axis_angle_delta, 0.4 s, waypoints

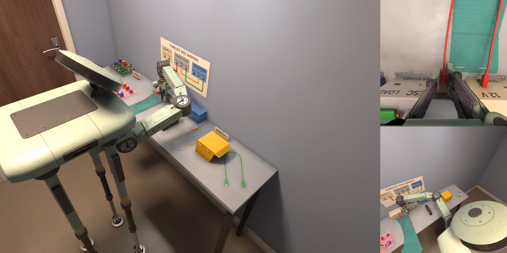R 701 285 49, -1 0 -100, -3 100 0, 10. Base. Camera -142 -830 1044, 53 52 -67, 74 -67 5

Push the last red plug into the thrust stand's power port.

position: 1.2 0.0 0.0; rotation: 0.12 -0.85 -0.51 1.1; gripper: 0.0
base: 0.0 0.0 0.0
